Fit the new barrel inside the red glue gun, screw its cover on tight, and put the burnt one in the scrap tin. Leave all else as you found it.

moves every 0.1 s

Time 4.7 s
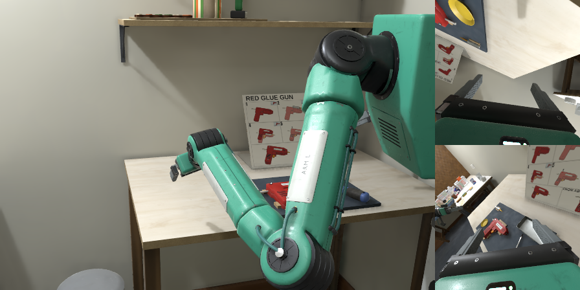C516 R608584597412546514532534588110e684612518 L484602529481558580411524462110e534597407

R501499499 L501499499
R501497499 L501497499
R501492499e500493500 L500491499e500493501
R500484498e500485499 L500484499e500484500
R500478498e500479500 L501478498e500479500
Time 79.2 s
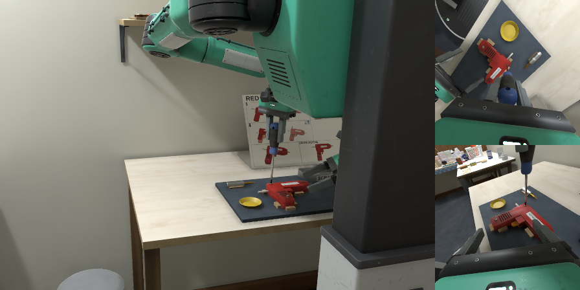C516 R570620556412547506507500600110e612587459 L546592572499600501426498567032e464511538

L500503499500454499500e499510497
L500503498501446498500
L500503498501444498500
L499503498500444498500e498513496
L500503499500444498500
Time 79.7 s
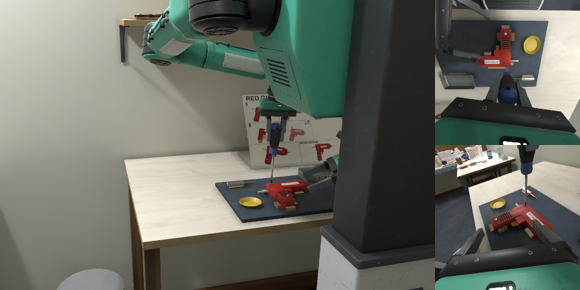C516 R570620556412547506507500600110e612588459 L546592572499600500402499479032e464516537

L500502498500444499500
L500502498500444499500
L500502498500444498500
L500502498500445498500e499514494
L500502498500445498500
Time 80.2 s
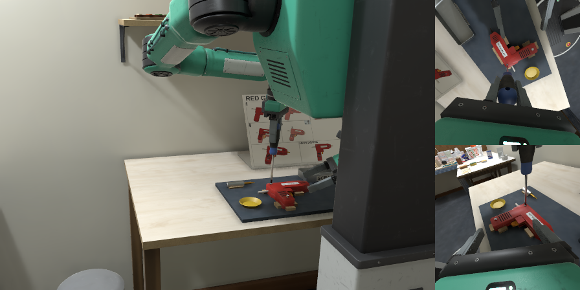C516 R570620556412547506507500600110e612587459 L546592572499600500469499405032e463523534

L500502498500444498500
L500502498500444498500
L500502499500445498500e500516493
L501502499500445498500
L501502499500444498500
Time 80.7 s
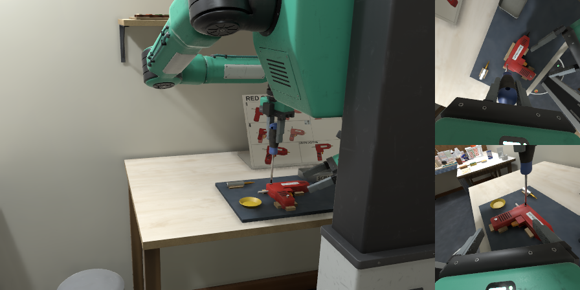C516 R570620556412547506507500600110e612587459 L546592572499600499558500418032e464531531

L500502499501444498500e501518491
L500502499501444497500
L500502499501444497500
L500502499501445498500e503519490
L501502499501445498500
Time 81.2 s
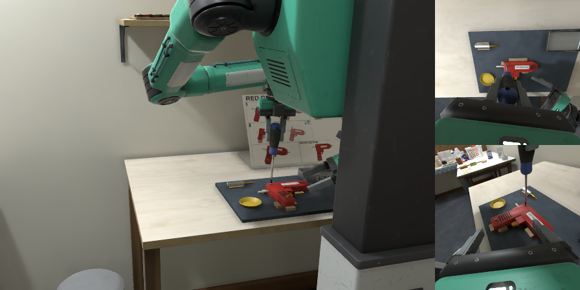C516 R570620556412547506507500600110e612587459 L546592572500600500598500518032e466541526

L501502499501444498500
L500502499501445498500e507520488
L500501499501450498500
L500497499
L500493499500501499500
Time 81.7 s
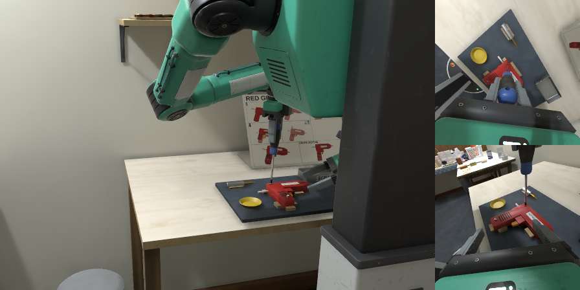C516 R570620556412547506507500600110e612587459 L546592572500600501550500586032e469549522

L500492499500527499500
L500496499500546500500e491481511
L500498499500554501500e491478512
L500498499499555501500
L500499499499555501500
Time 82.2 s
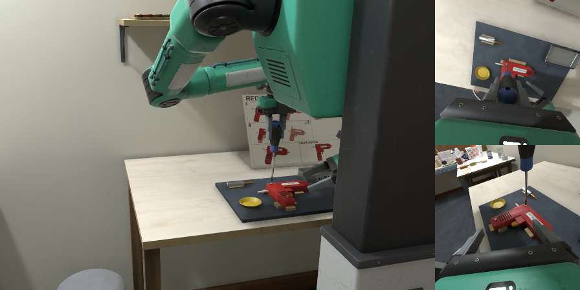C516 R570620556412547506507500600110e612587459 L546590572501600500597499525032e465541526

L499499498499555501500
L499499498500554501500
L499498499500554501500e497481509
L500499499499555501500
L500499499499555501500
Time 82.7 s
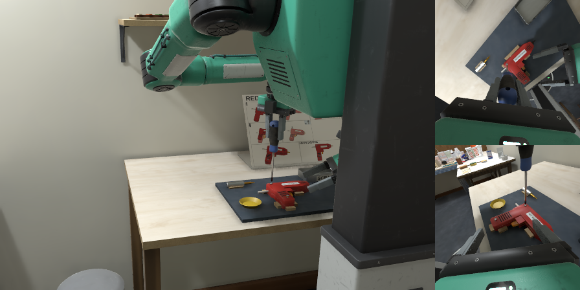C516 R570620556412547506507500600110e612587459 L546590572501600499578499437032e463531531

L500499499499555501500
L500498499500556501500
L500498498500555501500e499483507
L500498499500555501500
L500499499499555501500
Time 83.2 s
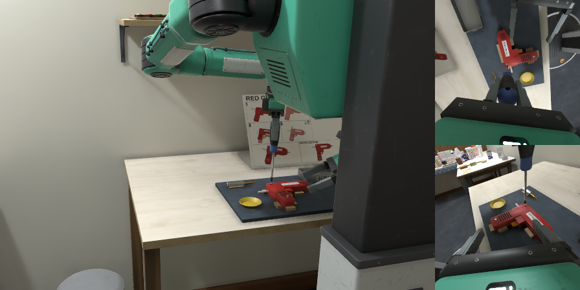C516 R570620556412547506507500600110e612588459 L546590572499600499475499403032e463523534

L500499499499554501500
L499498499499554501500
L500499499500555500500
L500499499500555500500e500486504
L499499498499555501500
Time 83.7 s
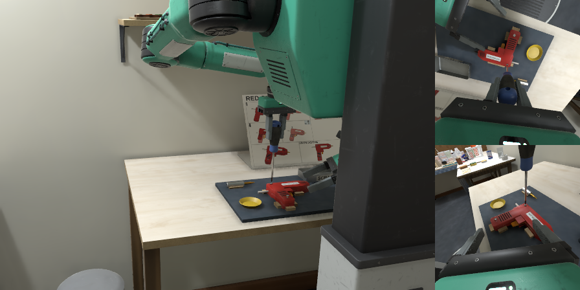C516 R570620556412547506507500600110e612587459 L546590572499600500407499462032e463516536

L500498499500555501500
L501499499500552501500
L500499499500542501500
L500498499499529500500
L500499499499515500500
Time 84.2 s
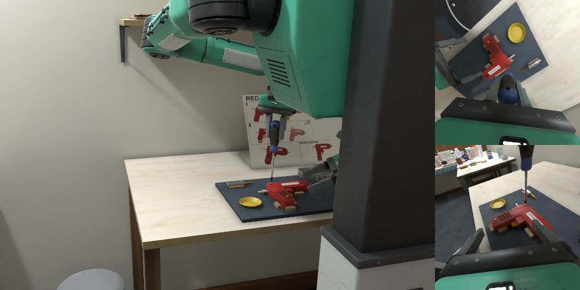C516 R570620556412547506507500600110e612587459 L546590572499600501415499553032e463512538

hold
hold
hold
L499500499
L499502500
L499505500
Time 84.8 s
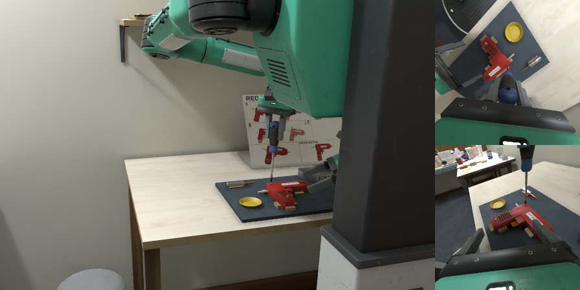C516 R570620556412547506507500600110e612587459 L546591573499600500417499556032e463512538

L500506499500497500500
L500504498501478500500
L500502499501456499500e500508498
L499502499501446499500
L499502499501444499500
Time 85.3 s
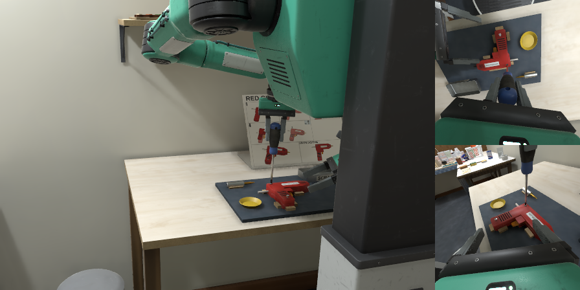C516 R570620556412547506507500600110e612587459 L546592572499600500400499496032e464515537

L500502499501444499500
L500502499501444499500e500513496
L500502499501445499500
L499502499501445498500
L499502500501444498500e499513495
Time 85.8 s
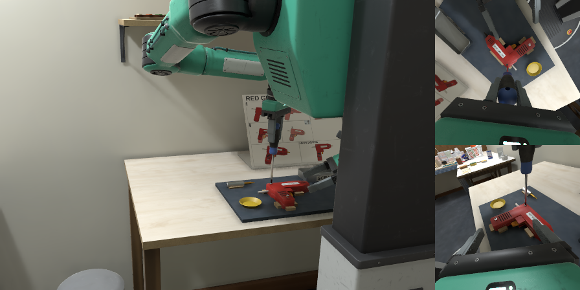C516 R570620556412547506507500600110e612587459 L546592572499600500453499412032e463522535

L500502500500443498500
L500502499500444499500
L500502499501445499500
L500502499501444499500
L500502499501444498500e500516492
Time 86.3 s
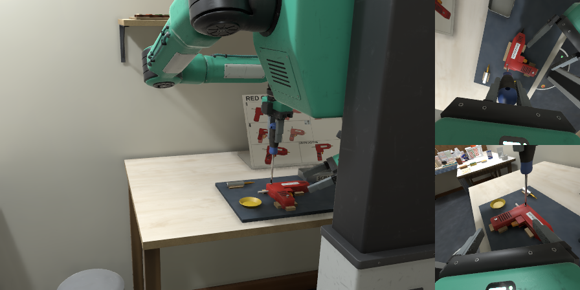C516 R570620556412547506507500600110e612587459 L546592572499600499552500415032e464530532

L499502499501444498500
L500502500501444498500
L500502500501444498500
L500502500501444498500e503518491
L500502500501444498500
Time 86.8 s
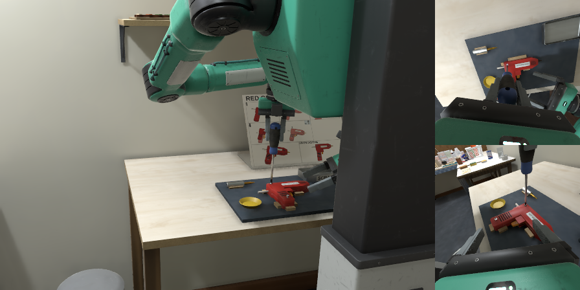C516 R570620556412547506507500600110e612587459 L546592573500600499600500501032e465539527

L500502500501444498500
L500502499501444499500e506520489
L500502499502446499500
L500502499502452499500
L500501500501463498500
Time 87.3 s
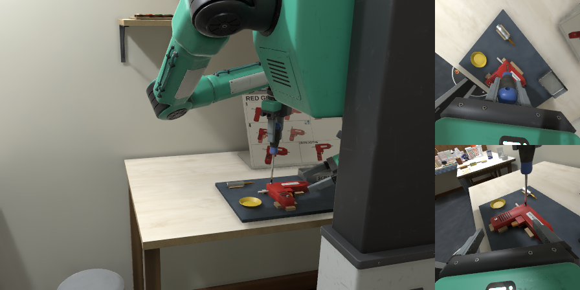C516 R570620556412547506507500600110e612587459 L546592573500600500557500582032e469549522

L499497500501483499500
L500493500500504499500e496494504
L500492499500528500500
L500495499500546501500
L500498499500553501500
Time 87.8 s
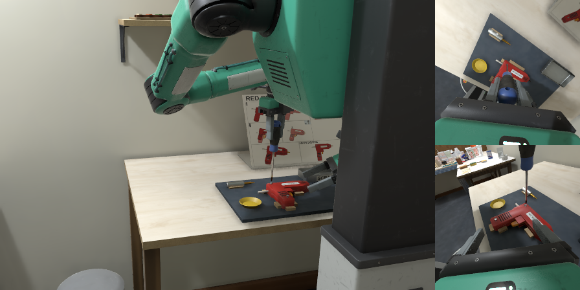C516 R570620556412547506507500600110e612588459 L546590573500600501585499553032e467546524

L500499499499555501500
L500499498499555501500e493480510
L499499499499555501500
L499498499499554501500
L499498499499554500500
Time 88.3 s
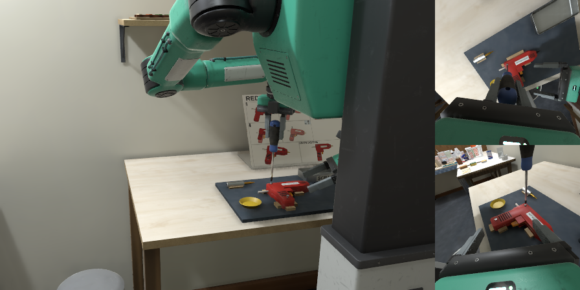C516 R570620556412547506507500600110e612588459 L546590573501600499589499455032e464536529

L500499498499555500500
L500499498500555501500e498481508
L500498499500555501500
L500498499500555501500
L500499499499555501500
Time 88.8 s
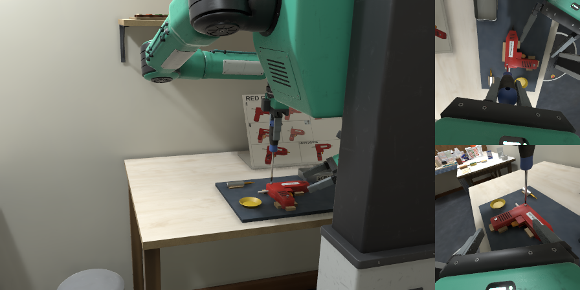C516 R570620556412547506507500600110e612587459 L546590572500600499517499401032e463527533

L500499499500555501500
L500499499500555501500
L500498499500555501500
L500499499499555501500e502485506
L500499499499555501500
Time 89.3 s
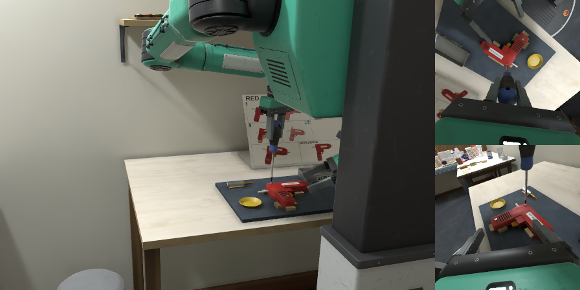C516 R570620556412547506507500600110e612587459 L546590572499600499424499436032e463519536

L500498499500555501500
L500498498500555501500
L500499499499556501500
L499499499499553501500
L500499499499541500500
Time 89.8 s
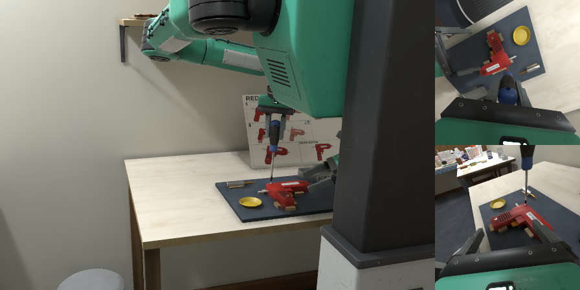C516 R570620556412547506507500600110e612587459 L546590572499600500405499532032e463513537

L500499499500528500500e500492502
L500499499500515500500
L500498499
hold
hold
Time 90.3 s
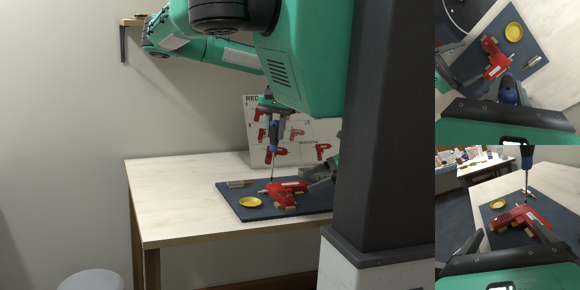C516 R570620556412547506507500600110e612588459 L546590573499600500417499556032e463511538

L500504499
L500509498500497500500
L500507498500478500500
L500502499501456499500
L499502499501446499500
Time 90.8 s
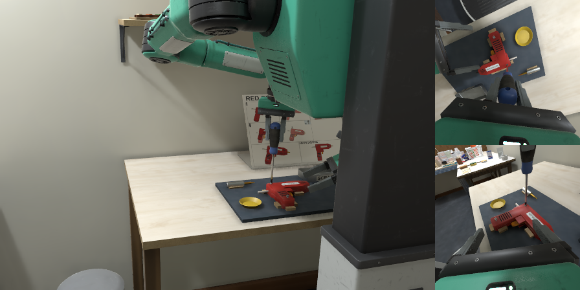C516 R570620556412547506507500600110e612587459 L546592572499600500404499526032e464515537

L499502499501444499500e499512496
L500502499501445499500
L500502499501445499500
L500502499501444499500
L499502499501443498500e499514495
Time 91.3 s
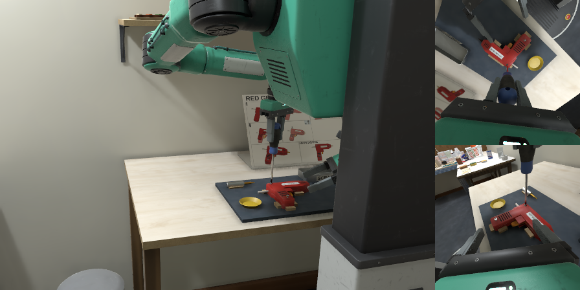C516 R570620556412547506507500600110e612587459 L546592572499600500436499424032e463521535

L499502499501444498500
L500502499500444498500
L500502499500444499500
L500502499501444499500e501515494
L500502499501444498500
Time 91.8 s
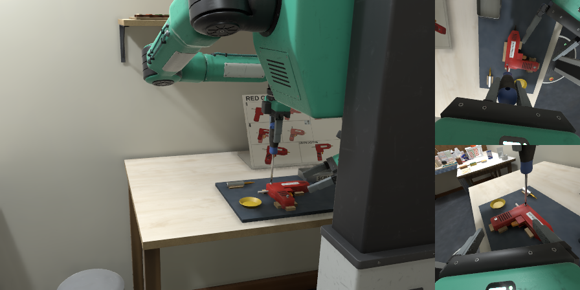C516 R570620556412547506507500600110e612588459 L546592572499600499533500406032e464529532

L499502499501444498500
L500502499501444498500e501518491
L500502499501444498500
L500502500501444498500
L500502500501445498500e504518491
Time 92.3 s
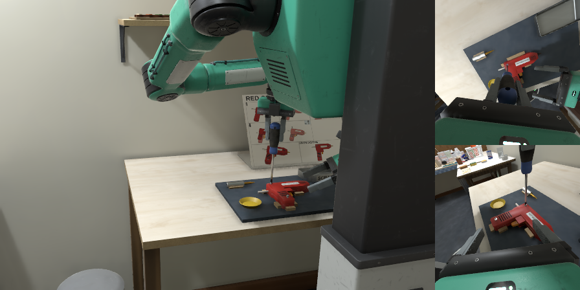C516 R570620556412547506507500600110e612587459 L546592573500600500598500480032e465538528

L500502500501444498500
L500502499501443498500
L500502499501444498500e506520489
L500502499501446498500
L500502500501452499500
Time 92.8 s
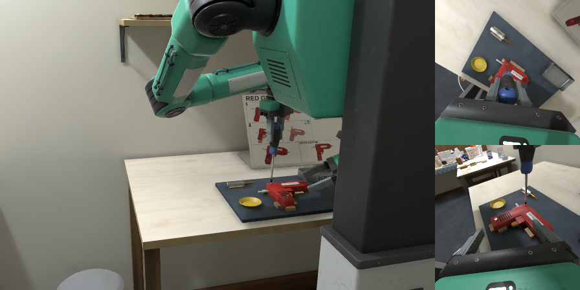C516 R570620556412547506507500600110e612588459 L546592573500600500568500573032e468547523

L500501499501463499500
L500497499501483499500
L500493499501504499500
L500492500500528500500
L499496499499546501500e490479512
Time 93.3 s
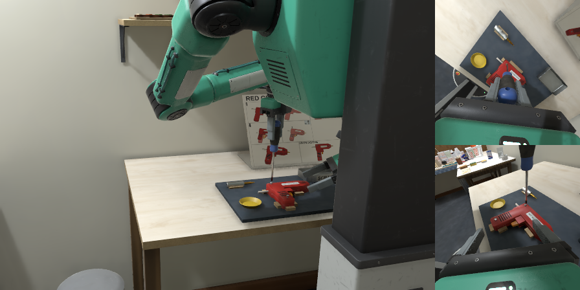C516 R570620556412547506507500600110e612588459 L546590573500600501572499569032e469549522

L499498499499553501500e490478512
L500498499499554500500
L500499498499555500500
L500499499500555501500
L500499499500555501500e495479510
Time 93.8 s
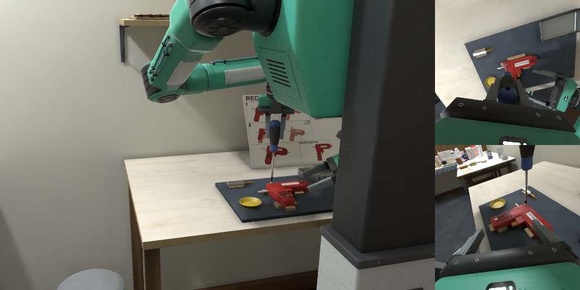C516 R570620556412547506507500600110e612587459 L546590573501600500596499474032e465539527

L500499499499555501500
L499498499499555501500
L500498498500555501500
L500498499500554501500
L500499498499555501500
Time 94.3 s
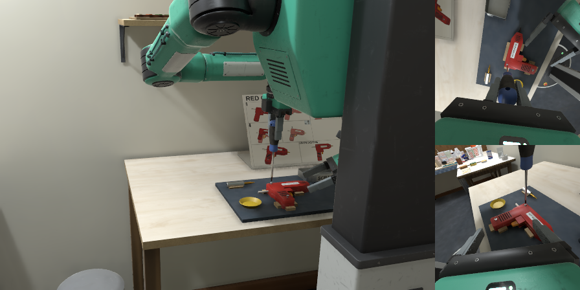C516 R570620556412547506507500600110e612587459 L546590573500600499527499404032e463529532

L500499499499555501500
L500499499500555501500e499483507
L499498499500555501500
L499498499499555501500
L500499499499555500500
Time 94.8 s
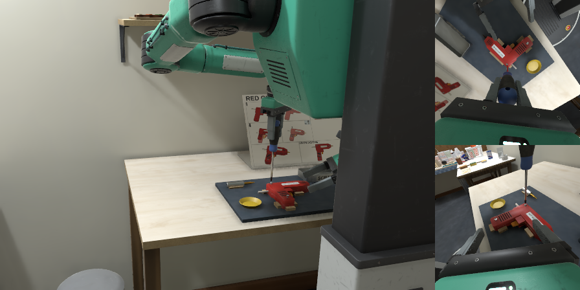C516 R570620556412547506507500600110e612588459 L546590573499600499431499428032e463521535

L500499499500555500500
L500499499500555501500
L500498499500555501500
L500499499499555501500e501486504
L500499499500553501500
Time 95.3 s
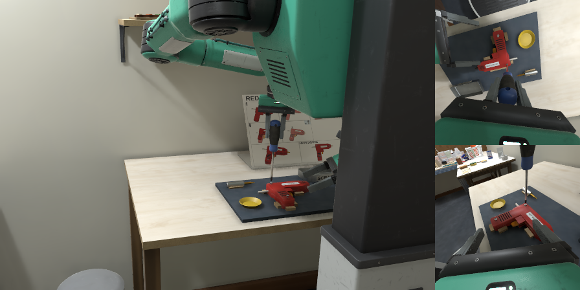C516 R570620556412547506507500600110e612588459 L546590573499600500403499522032e463515537

L500499499500542500500
L500499498500529500500
L500498499500515500500
hold
hold
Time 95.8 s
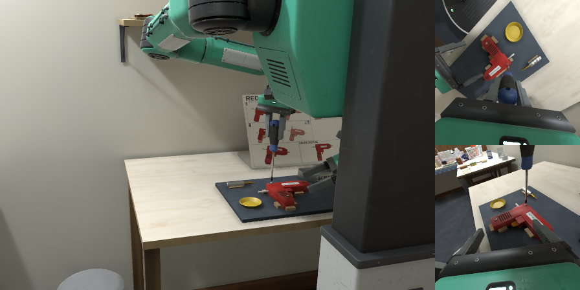C516 R570620556412547506507500600110e612587459 L546590572500600501417499556032e463512538

L500504499500500500500
L500509499500496500500
L499507499500477500500
L500502499500457499500e500508498
L499502498501447499500
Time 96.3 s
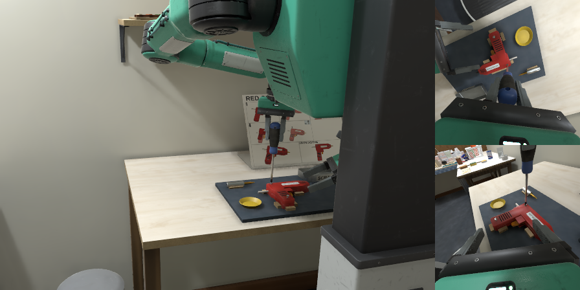C516 R570620556412547506507500600110e612587459 L546592573499600500404499526032e463515537

L500502498501444499500
L500502499500444499500
L500502499500445499500
L499502498501444499500e499513495
L499502498501444498500
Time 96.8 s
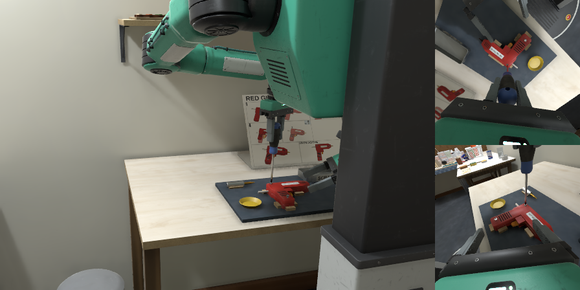C516 R570620556412547506507500600110e612587459 L546592572499600500436499423032e463521535

L500502499500444498500
L500502499500444499500
L500502499500444498500e500515494
L500502498501444498500
L500502498501444498500
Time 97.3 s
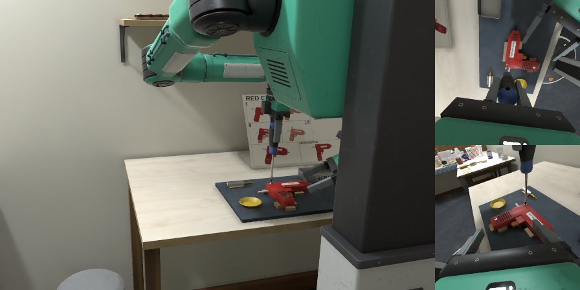C516 R570620556412547506507500600110e612588459 L546592572499600500534500406032e463529532

L500502499501445498500
L500502499500445498500e502517492
L500502499501444498500
L500502499501444498500
L500502500501444498500
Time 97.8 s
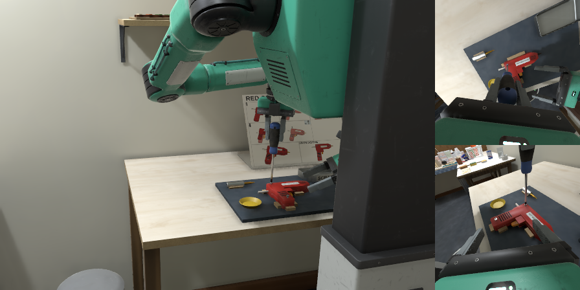C516 R570620556412547506507500600110e612588459 L546592572500600500598500481032e465539528

L500502500501445498500e505518490
L500502499501444498500
L500502499501444498500
L500502499501446499500e508520489
L500502500501452499500
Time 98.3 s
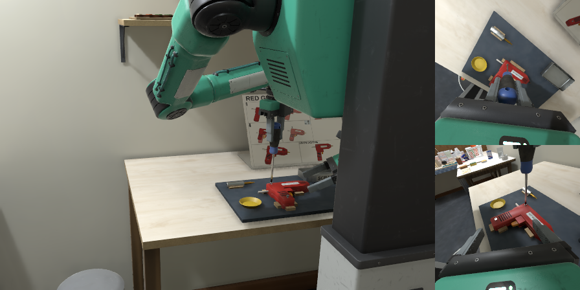C516 R570620556412547506507500600110e612587459 L546592573500600500568500573032e469549522

L500501500501463499500
L500497499
L500492499501504500500
L500492499501528500500
L500496499500546500500e489480511
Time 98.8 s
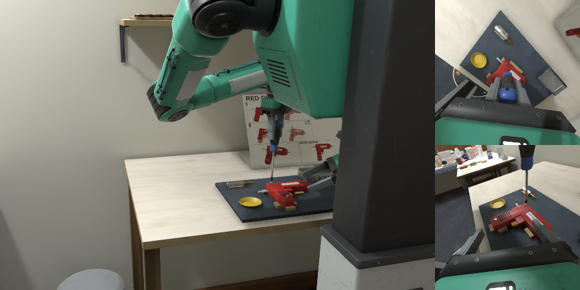C516 R570620556412547506507500600110e612588459 L546590573500600501572499570032e470550522

L499498499499553501500e489478512
L499499499499555501500
L500499498499555501500
L500498499499555501500
L500498499499555501500e494479510
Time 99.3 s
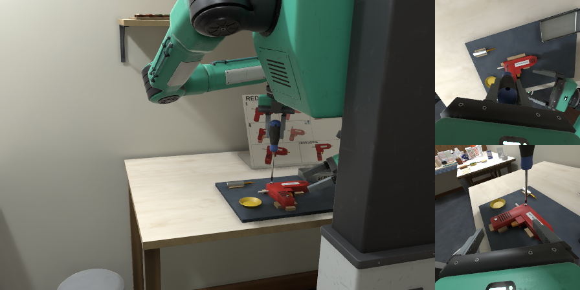C516 R570620556412547506507500600110e612588459 L546590573501600500597499474032e465539527

L500499499499555501500
L500499499500555500500
L500499499500555500500
L499499498499555501500
L499498499499555501500
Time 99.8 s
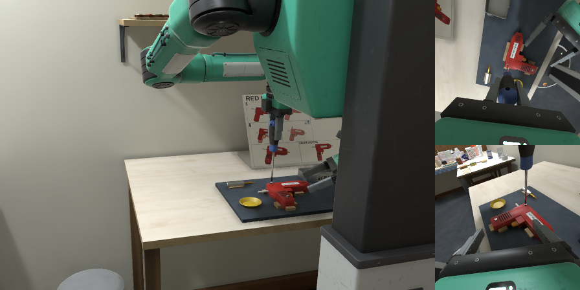C516 R570620556412547506507500600110e612587459 L546590572500600499527499404032e463530531

L500498499500556501500e500482508
L500499499500555501500
L500499499500555501500
L500499498499555501500
L500498498499554501500
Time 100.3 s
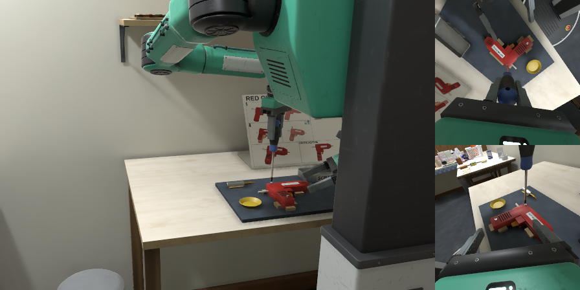C516 R570620556412547506507500600110e612588459 L546590572499600499438499421032e463522535

L500498499500555500500
L500499499500555500500
L499499499500555501500e501485505
L499498499500555501500
L500498499499553501500
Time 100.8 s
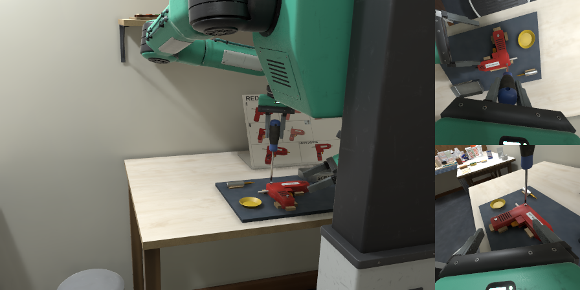C516 R570620556412547506507500600110e612588459 L546590572499600500403499523032e463515537

L500499499499542501500
L500499499500528500500
L500499499500515500500
hold
hold
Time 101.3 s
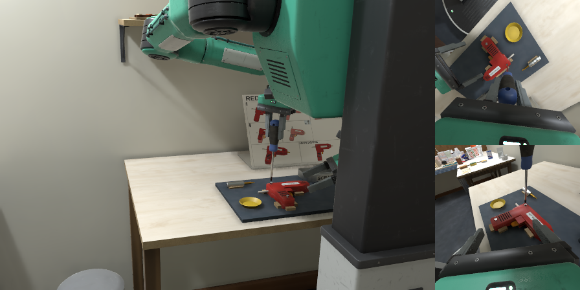C516 R570620556412547506507500600110e612588459 L546590572499600500417499556032e463512538

L501500499
L501502499
L500505499
L500506499501497500500
L500504499501477499500
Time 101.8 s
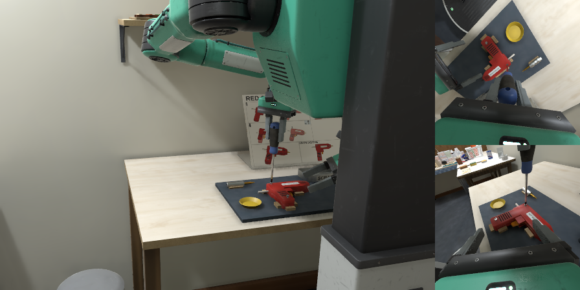C516 R570620556412547506507500600110e612588459 L546592572499600500416499555032e464514537

L500502499501456499500e501509498
L500502499501447499500
L500502499501445499500
L499502499501444498500
L499502499501444498500e499513495
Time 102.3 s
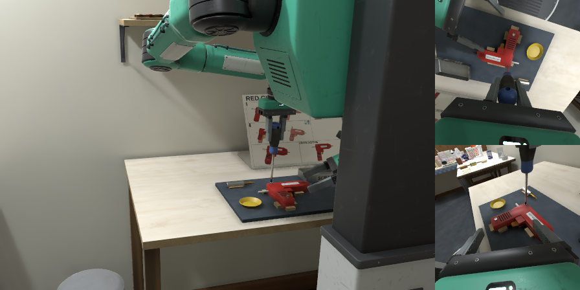C516 R570620556412547506507500600110e612588459 L546592572499600500406499465032e463520536

L500502499500444499500
L500502499500444499500
L500502499501444499500
L500502499501444498500e499515494
L500502499501444498500
